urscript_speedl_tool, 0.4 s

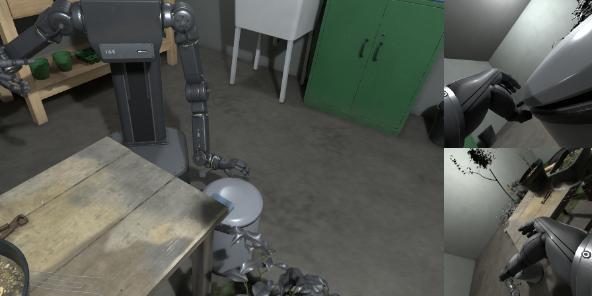R -536 411 838, 97 9 21, 18 29 -94, 81, tips 13 -10 103, 18 89 104, 3 90 105, -11 90 102, -24 88 86. L 130 926 974, 74 58 -34, -54 81 23, 50, tips 13 -8 105, 18 -71 105, 3 -71 105, -10 -71 103, -24 -73 91. Camera 1292, 3 62 79, 100 -5 0

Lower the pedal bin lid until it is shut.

speedl(in_tool([0.000, 0.000, 0.000, 0.00, 0.00, 0.00]), a=5) # right
rq_move(0) # right
set_thumb([0.000, 0.000, 0.000]) # right
set_index([0.000, 0.000, 0.000]) # right
set_middle([0.000, 0.000, 0.000]) # right
set_ring([0.000, 0.000, 0.000]) # right
set_little([0.000, 0.000, 0.000]) # right
speedl(in_tool([-0.001, 0.004, 0.003, 0.01, 0.02, -0.02]), a=5) # left
rq_move(101) # left
set_thumb([0.001, 0.001, -0.003]) # left
set_index([0.000, 0.000, 0.000]) # left
set_middle([0.000, 0.000, 0.000]) # left
set_ring([0.000, 0.000, 0.000]) # left
set_little([0.000, 0.000, 0.000]) # left
